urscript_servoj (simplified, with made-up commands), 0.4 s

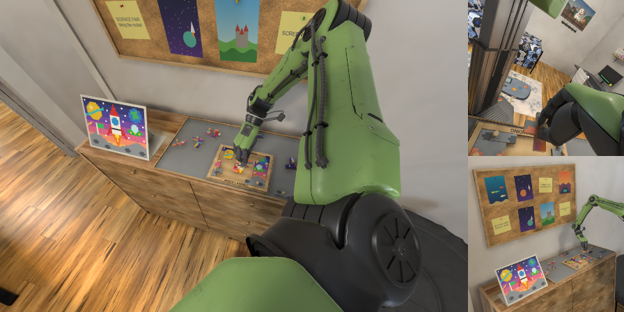R joints -59 131 89 59 40, 388 -341 152, -6 8 -99, -24 97 9, 4, tips 15 37 125, 24 56 125, 6 57 126, -10 40 63. Torso joints 883. Base. Head -40 52. Camera 108 -48 681, 47 -39 -79, -64 -77 0
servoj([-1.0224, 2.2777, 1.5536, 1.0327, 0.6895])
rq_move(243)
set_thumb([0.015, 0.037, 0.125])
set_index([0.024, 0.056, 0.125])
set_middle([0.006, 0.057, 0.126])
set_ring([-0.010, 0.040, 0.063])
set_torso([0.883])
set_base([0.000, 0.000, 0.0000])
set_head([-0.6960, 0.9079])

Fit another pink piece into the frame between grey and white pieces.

servoj([-1.0215, 2.2777, 1.5517, 1.0379, 0.6901])
rq_move(255)
set_thumb([0.014, 0.040, 0.124])
set_index([0.024, 0.054, 0.125])
set_middle([0.006, 0.055, 0.125])
set_torso([0.835])
set_base([0.000, 0.000, -0.0003])
